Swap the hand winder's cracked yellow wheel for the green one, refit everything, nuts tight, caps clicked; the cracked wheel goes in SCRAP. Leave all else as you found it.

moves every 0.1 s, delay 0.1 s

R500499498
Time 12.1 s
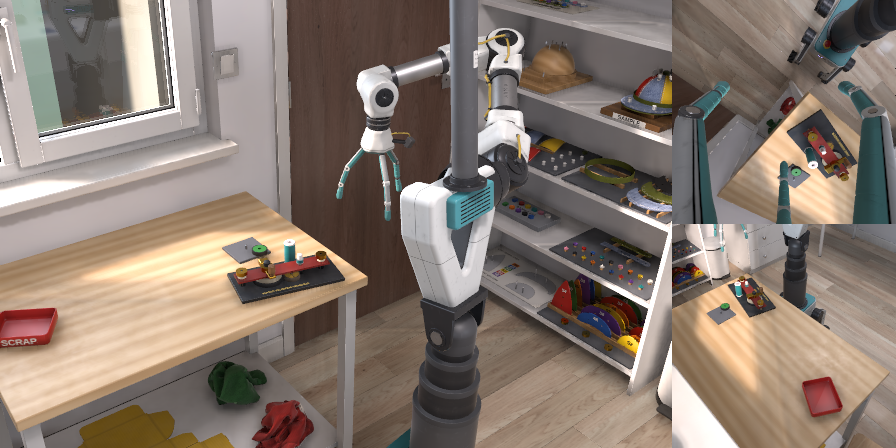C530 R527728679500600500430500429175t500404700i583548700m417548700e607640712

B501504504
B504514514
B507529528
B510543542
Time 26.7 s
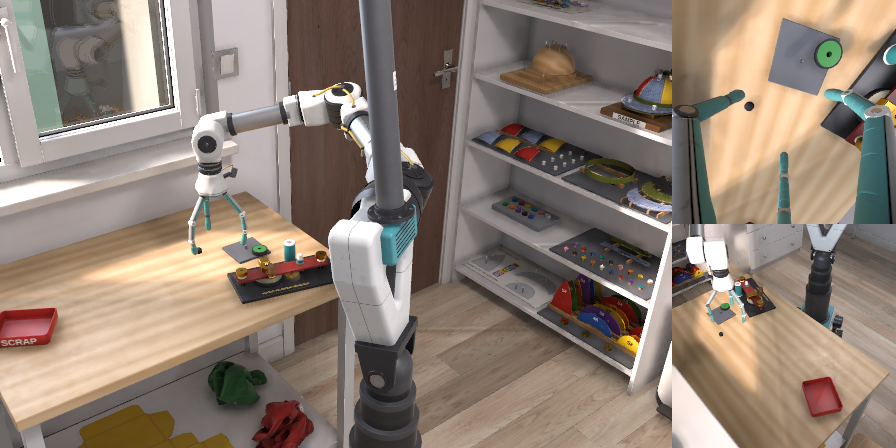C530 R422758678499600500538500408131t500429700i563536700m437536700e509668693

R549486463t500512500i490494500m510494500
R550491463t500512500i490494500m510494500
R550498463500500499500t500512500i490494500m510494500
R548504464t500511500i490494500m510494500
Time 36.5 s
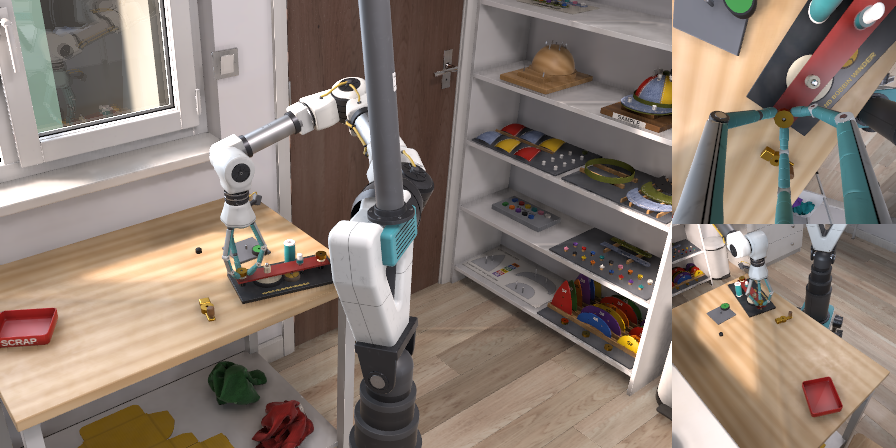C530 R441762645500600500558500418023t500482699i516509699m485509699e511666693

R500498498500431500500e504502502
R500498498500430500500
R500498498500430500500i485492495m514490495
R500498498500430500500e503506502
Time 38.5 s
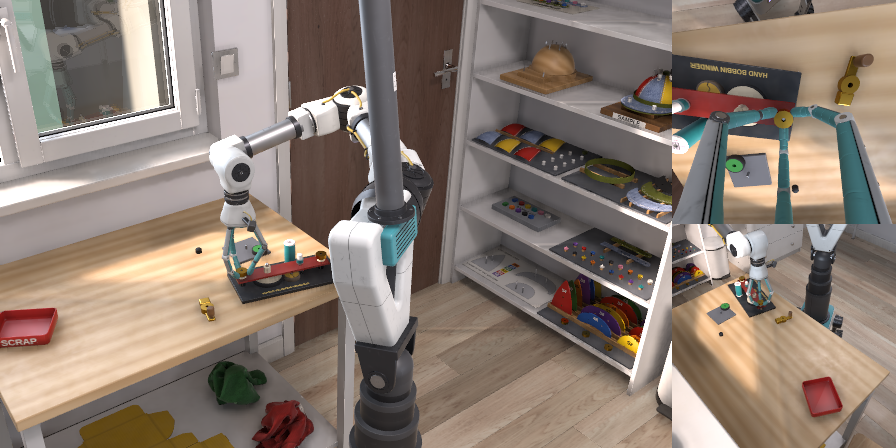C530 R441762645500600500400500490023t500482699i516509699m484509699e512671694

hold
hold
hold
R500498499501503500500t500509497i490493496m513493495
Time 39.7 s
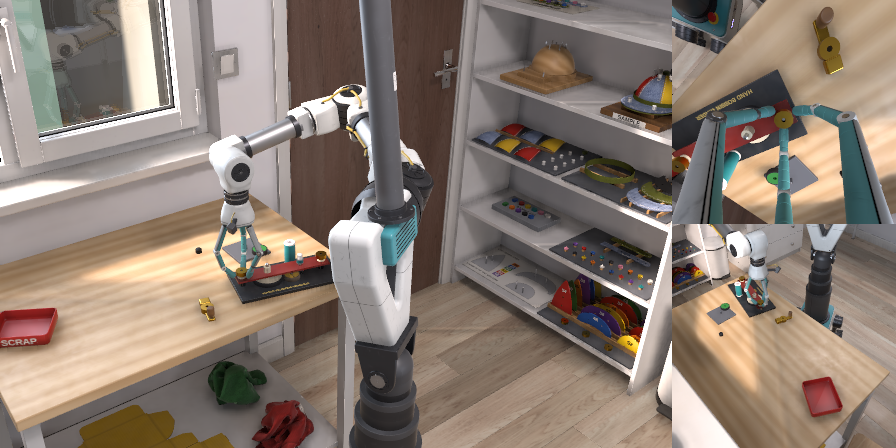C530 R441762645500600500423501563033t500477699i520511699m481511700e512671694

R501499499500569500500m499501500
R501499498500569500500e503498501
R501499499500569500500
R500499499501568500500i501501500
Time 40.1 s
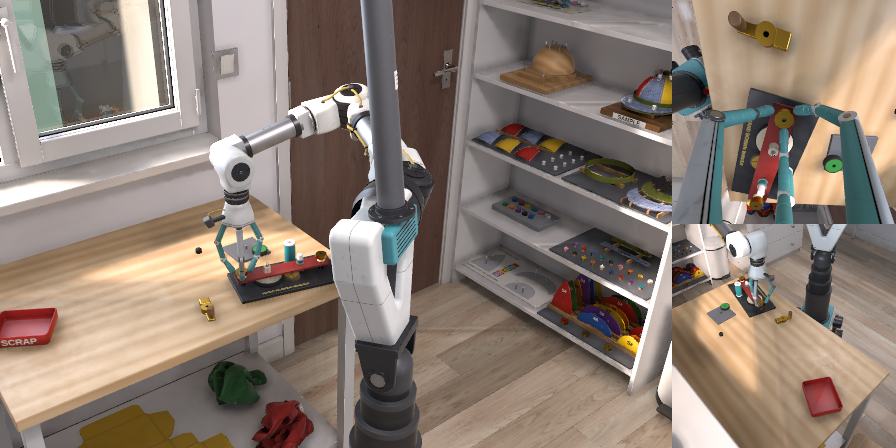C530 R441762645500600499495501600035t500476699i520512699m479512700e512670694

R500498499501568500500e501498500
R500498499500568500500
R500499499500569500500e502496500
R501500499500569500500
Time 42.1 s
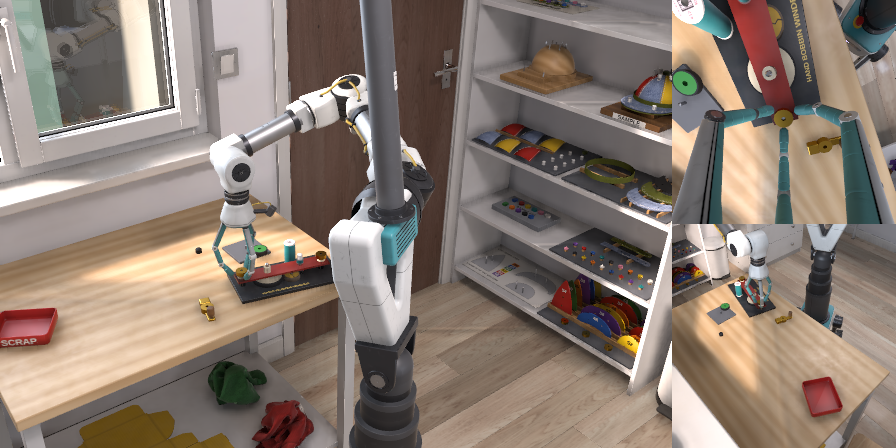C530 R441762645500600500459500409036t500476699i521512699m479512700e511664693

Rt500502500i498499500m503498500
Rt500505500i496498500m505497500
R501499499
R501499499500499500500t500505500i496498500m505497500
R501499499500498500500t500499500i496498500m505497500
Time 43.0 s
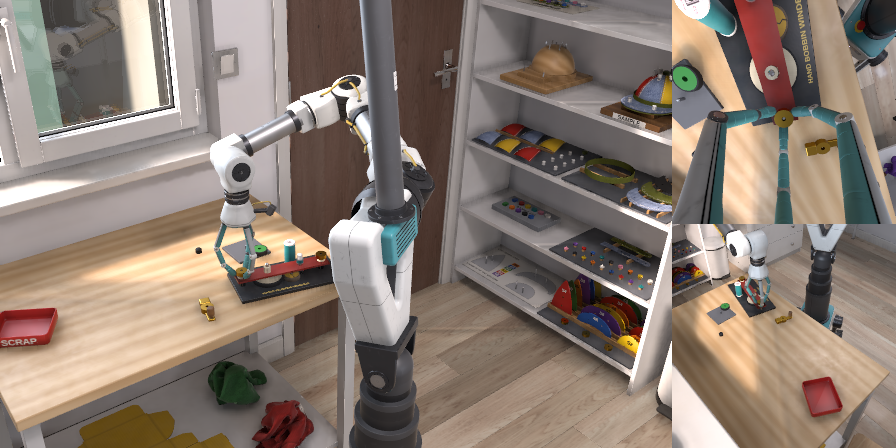C530 R441762645500600500465500406026t500480699i516510699m484508700e511664693

R500498498501433500500t500510497i488491495m515492494
R501498498500427500500t500507498i491491496m513495495e503506502
R501498499500425500500m513496496
R501498499500425500500i491492497m513497496e504503502
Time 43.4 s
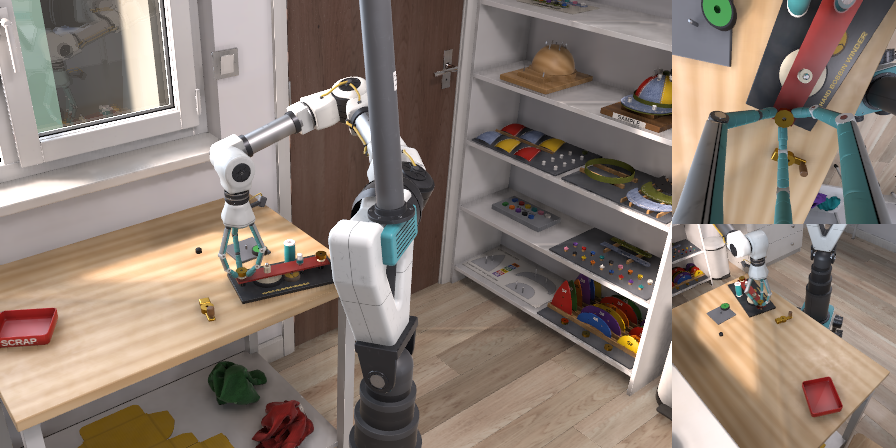C530 R441762645500600500541500409024t500481699i515511699m484507699e511665693

R501498499500426500500m514497496
R500498499500426500500
R501498499501426500500t500509497i489490495m516495495e503505502
R501498499501425500500t500508498i490491496m514496496
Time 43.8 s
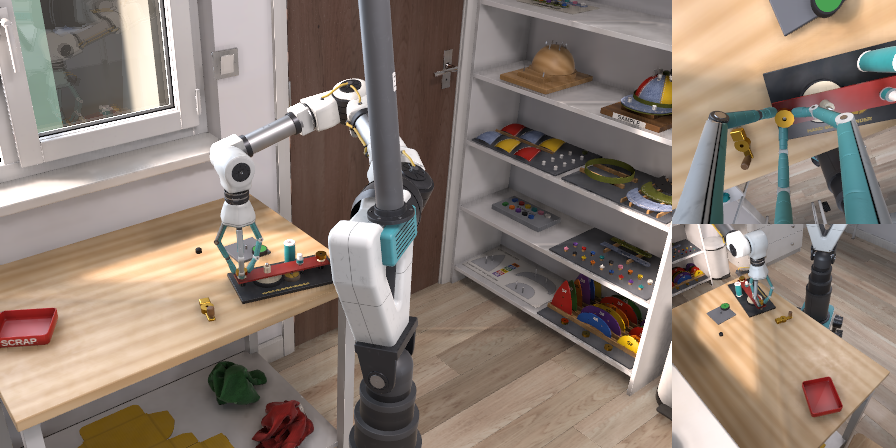C530 R441762645500600499597500475024t500482699i516511699m485508699e512667693

R500498499501425500500t500507498m514497496e501503501
R500498500500425500500t500509498i489491496m515496496
R500498500500426500500t500507498i490492496m514497496e504503502
R500498500500426500500
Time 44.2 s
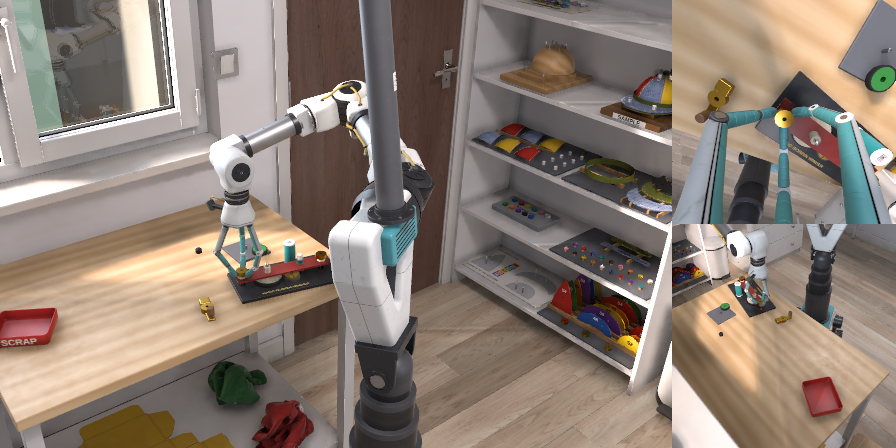C530 R441762645500600500580500561024t500482699i516510699m485508700e511668694

R500498499500426500500t500509497i488490495m517496494
R499499499500425500500t500511497i487490495m518495494e501504501
R499498499500425500500i486489495m519494494
R499498499500425501500t500511497
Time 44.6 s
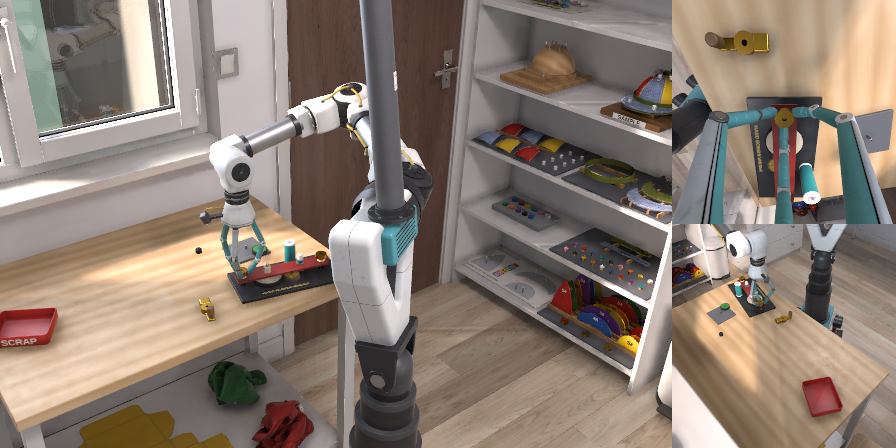C530 R441762645501600500502500600023t500482699i516510699m485508699e512669694

R499498499500425500500m519495494e503504502
R499498499500426500500
R499498498500426500500e500502500
R499498498500426500500
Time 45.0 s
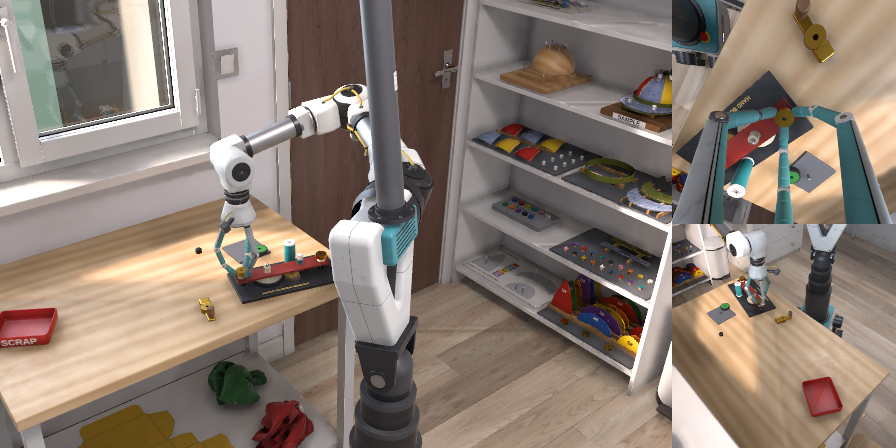C530 R441762645501600500423500564023t500482699i516510699m486508700e512670694

R500498498500425500500
R500498497500429500500i485490494e502502501
R500498497500450500500
R500498497500474500500
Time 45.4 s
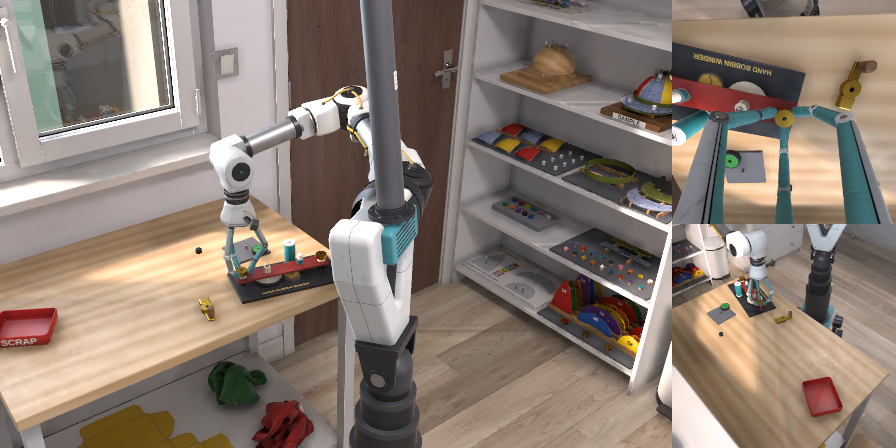C530 R441762645500600500401500483023t500482699i516510699m486508700e512671694

hold
hold
hold
R500498497500503500500t500508498i488493496m514497496
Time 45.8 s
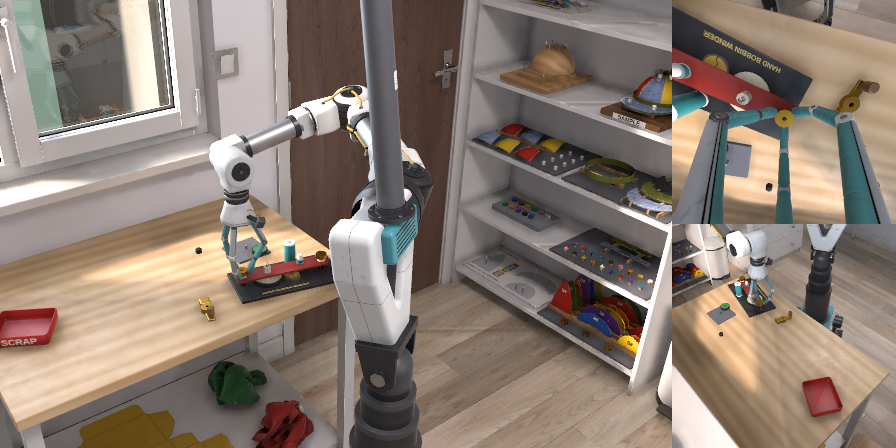C530 R441762645500600500405500469023t500482699i516510699m486508700e512671694

R500498497500510500500t500503499i496497499m505499499
R500498497500531500500t500499500i501500500m499500500
R501499498500552500500t500499500i501501500m499501500
R501499498500568500500t500499500i501502500m499501500e503499501
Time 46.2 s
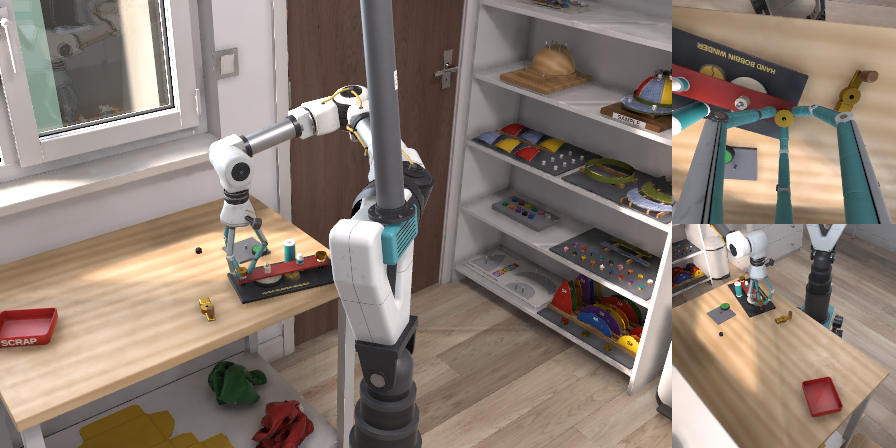C530 R441762645500600500401500489027t500480699i518510700m484509700e512671694

R501499499500573500500t500498500i502502500m498500500
R500499499500574500500t500497500i503502500m497500500e502495500
R500499498500574500500m497500499
R500498499500575501500m497502499
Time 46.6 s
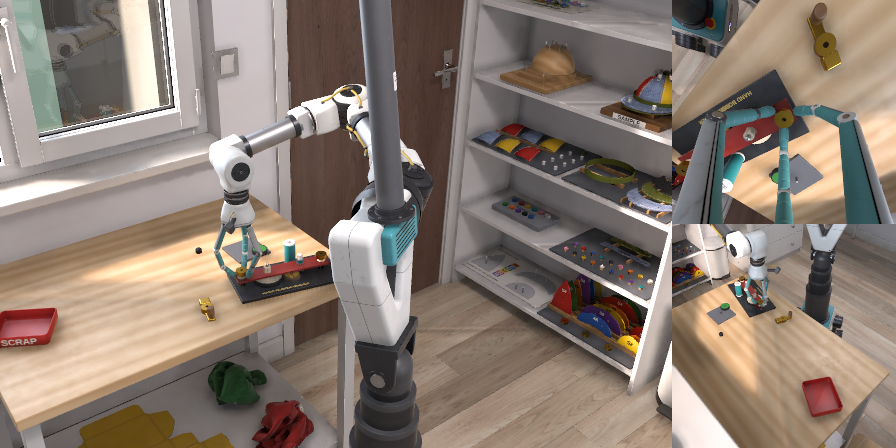C530 R441762645501600500428501569032t500477699i520512700m481510700e512670694

R501499499500575500500e502499500
R501499499500575500500t500499500
R501499499500574500500
R500499498500574500500e501499500
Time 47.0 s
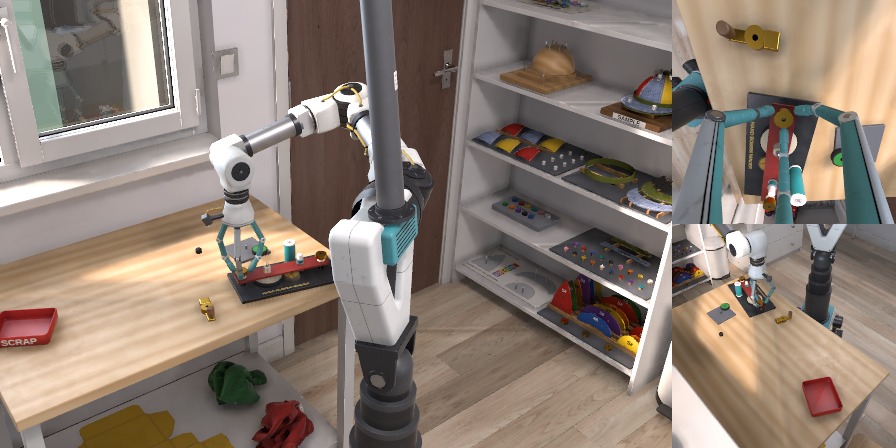C530 R441762645500600499509500600035t500476699i521513700m479512699e512669694

R501499499500574500500
R500498499500575500500e502496500
R500498499501575500500
R501499499501575500500
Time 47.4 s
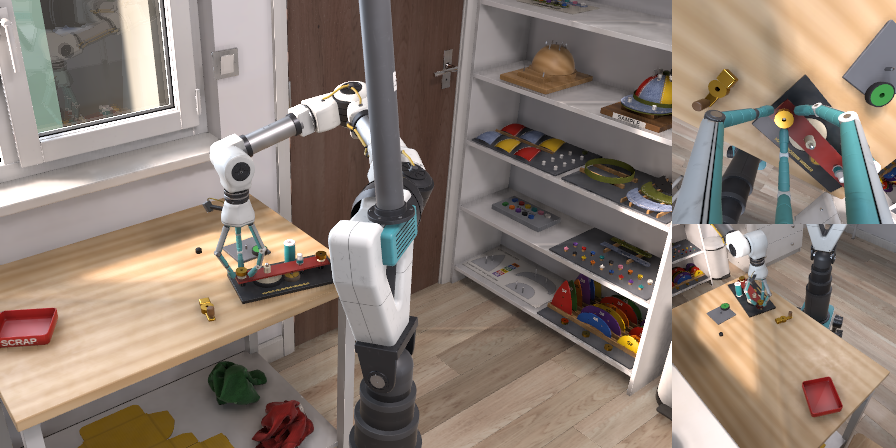C530 R441762645500600499584500555036t500476699i521513700m479512699e512668694

R501499498500574500500e502496500
R501499499500574500500
R500498499500574500500
R500499498500575500500e499498499
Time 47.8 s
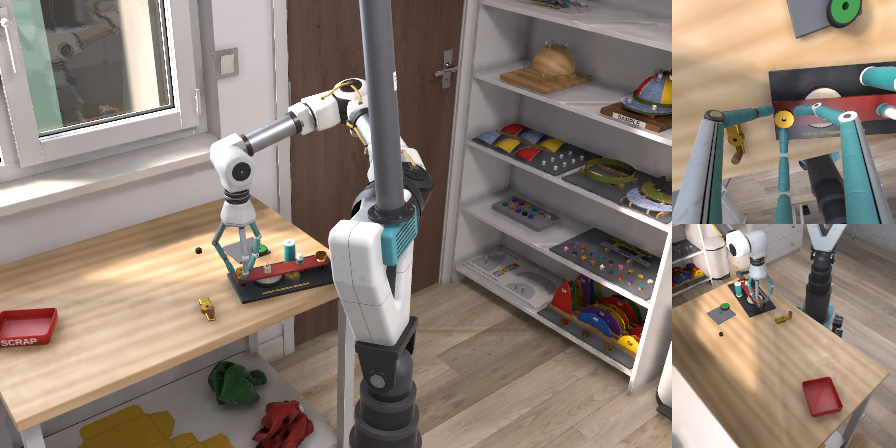C530 R441762645500600500595500469036t500476699i521513700m479512699e512667694

R500499498500575500500
R500499499500575500500e500495499
R501499499500574500500
R500499499500574500500
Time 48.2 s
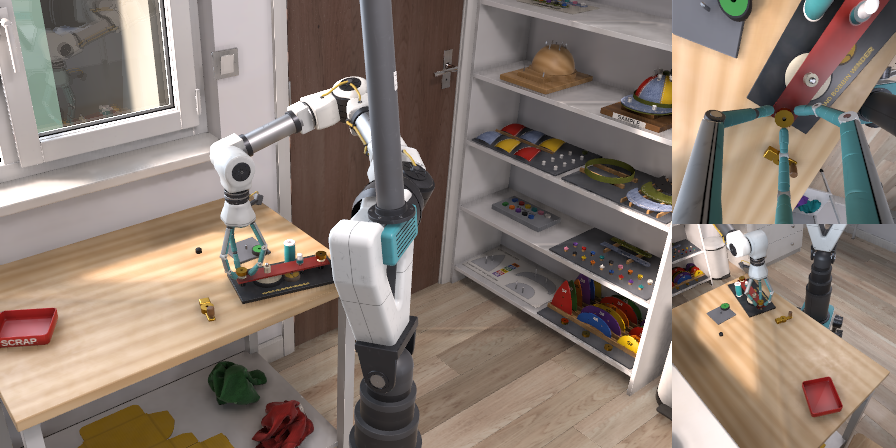C530 R441762645500600500534500406036t500476699i521513700m479512699e511665693

R501499498500570500500e500497500
R501499499500550500500
hold
hold
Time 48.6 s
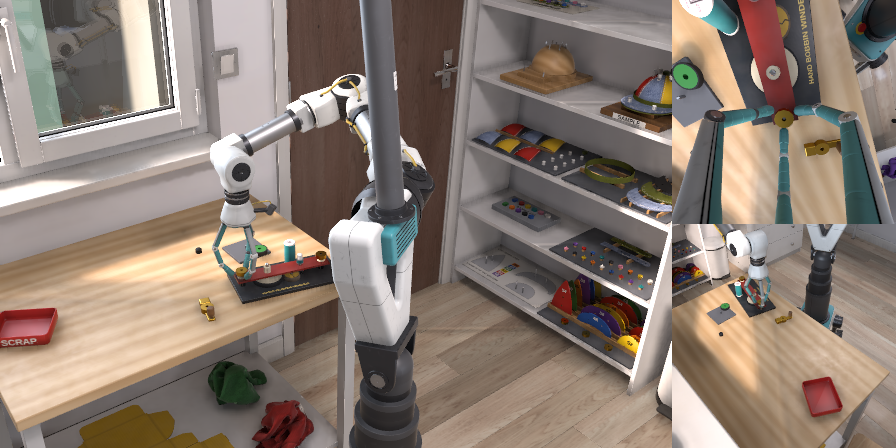C530 R441762645500600500462500408036t500476699i521513700m479512699e511664693

R500498499
hold
Rt500502500i498498500m502499500
R500499498t500504500i496497500m504498500
R500498498t500504500
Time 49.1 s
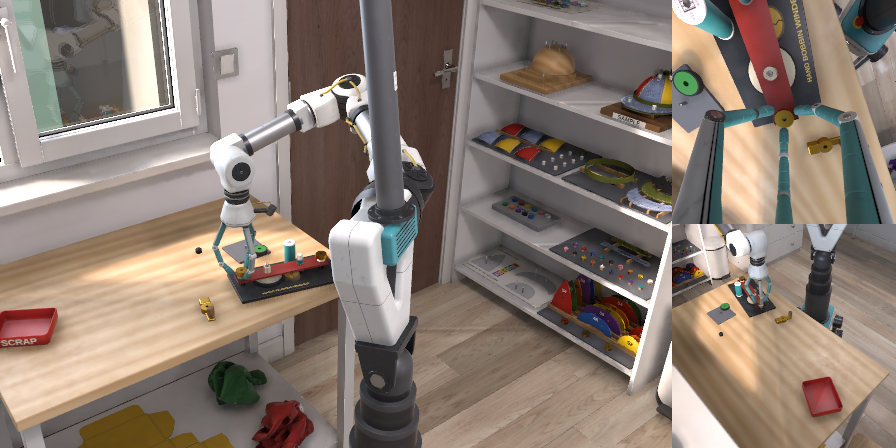C530 R441762645500600500459500409034t500477699i520512699m480512699e511663693

R500498498500499500500t500504500i496497500m504498500
R500498498500498500500t500504500i496497500m504498500
R500499498500497500500t500499500i499500500m504498500
R500499498501492500500t500502499i496498498m503498499
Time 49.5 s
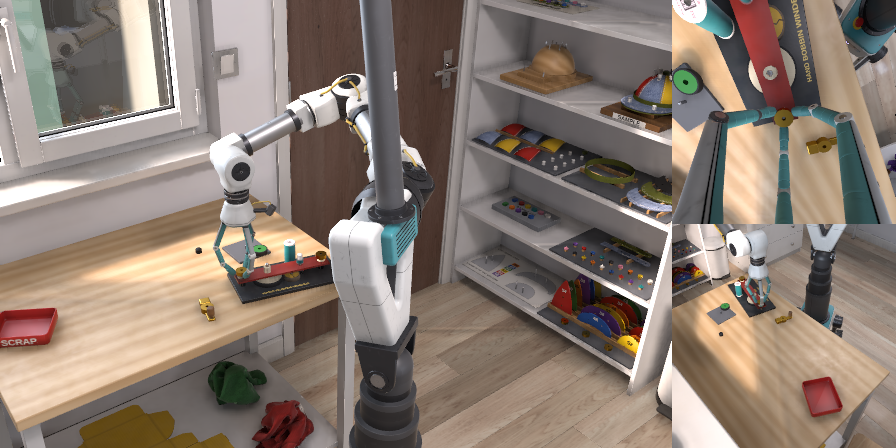C530 R441762645500600500460500408026t500480700i517509700m483510700e511663693

R501499499501472500500t500507498i491495497m508496497
R501499499500449500500t500510497i488493496m510495496e503504502
R501499499500433500500i489492496
R501499499500427500500m511496497
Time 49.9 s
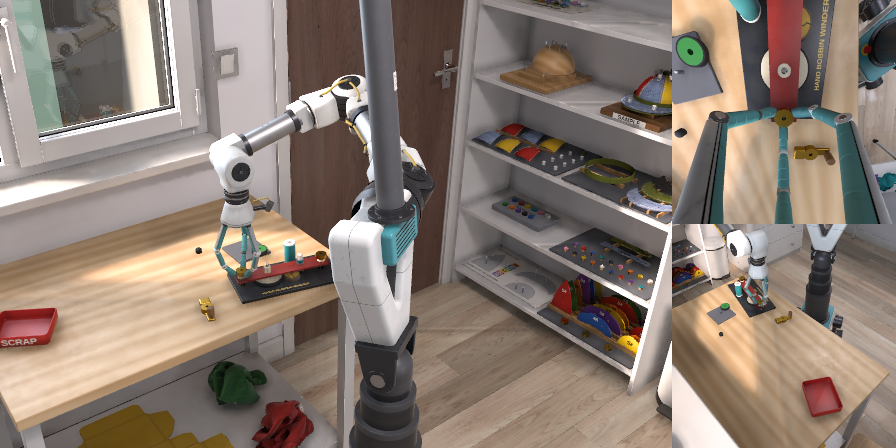C530 R441762645500600500498500400024t500481699i515510699m484508699e511664693

R500498499501426500500i490491496e502507502
R500498499500425500500i489490496m512496496
R500499499500426500500e502502501
R500499499500426500500
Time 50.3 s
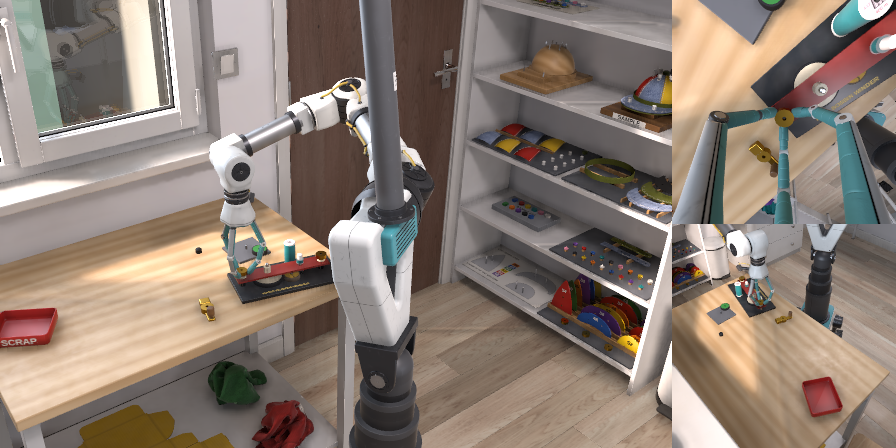C530 R441762645500600500577500436024t500482699i516510700m484509699e511666693

R500498499501426501500t500508498i488489495m512495496
R500499499500425501500t500509497i487488494m514494495
R500498499500425500500t500510497i485487493m516493494e503505502
R500498499500425500500
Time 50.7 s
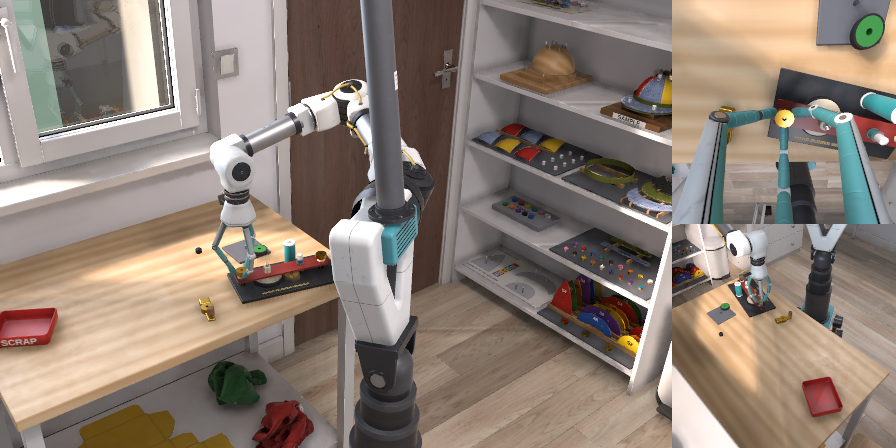C530 R441762645500600500598500520024t500482698i516510699m484509699e512667694

R499498499501425500500i486487494
R499498499500426501500m516494494e502504501
R499498499500426501500
R499498499500426500500
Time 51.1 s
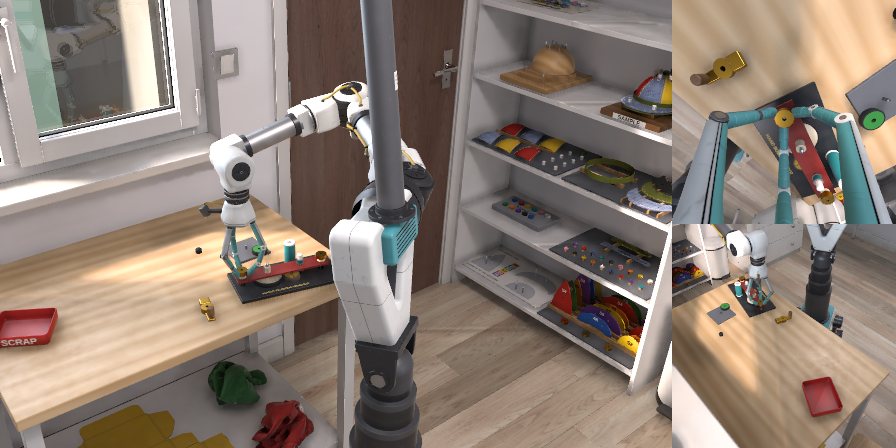C530 R441762645500600500546500589023t500482698i515510699m484509699e512669694

R499498499500425500500e503504502
R499498498500425500500
R499498498500425500500e502502501
R499498498500425500500
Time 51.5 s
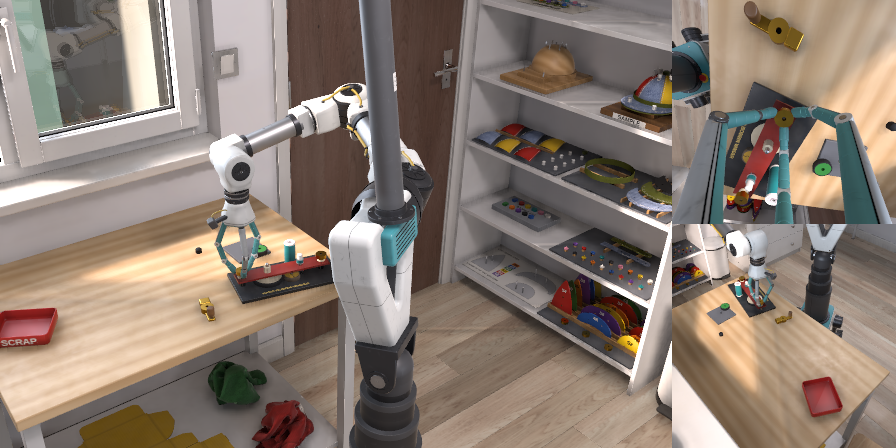C530 R441762645501600500459500591023t500482699i515510699m484509699e512670694

R499498497500425500500
R499499497500426500500e501505501
R500498497500426500500
R500498497500430500500i487487494m517495494e502502501
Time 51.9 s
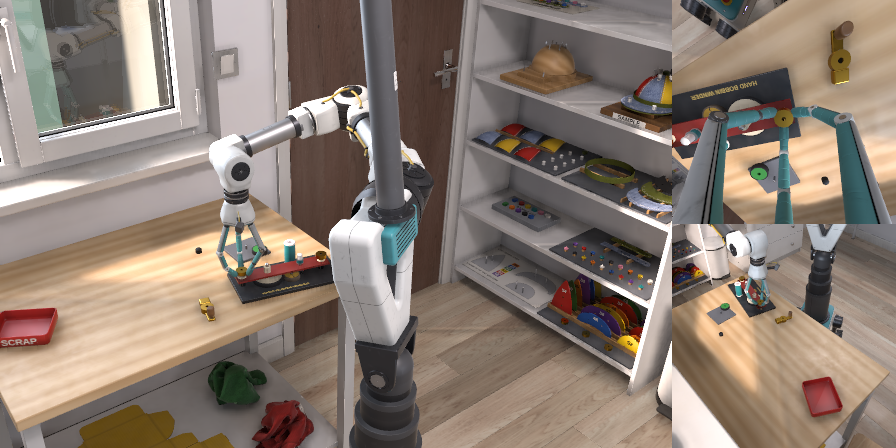C530 R441762645500600500403500525023t500481699i515509699m485509699e512671694

R500498497500450500500
R500498497500474500500
hold
R501498497500498500500
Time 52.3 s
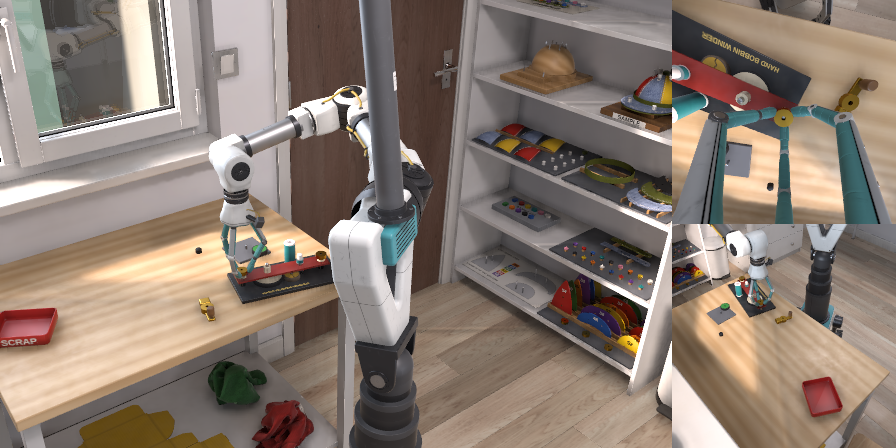C530 R440762645500600500404500470023t500481699i516508699m485509699e512671694

hold
Ri486488494m511491496
R501499498500501500500t500509498i489491496m508493497
R501499498500503500500t500503499i496497499m503498499
R501499498500510500500t500499500i501500500m500501500
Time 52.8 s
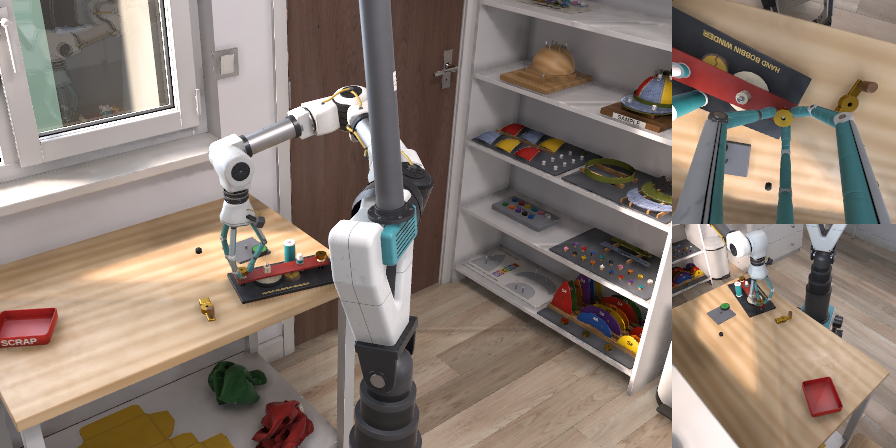C530 R440762645500600500405500469023t500481699i516508699m487511698e512671694

R501499498500530500500t500499500i501501500m499501500
R501499498500551500500t500498500i502501500m499501500e502497500
R501499498500566500500t500498500i502501500m498500500
R501498499500571500500i502501500m498499500
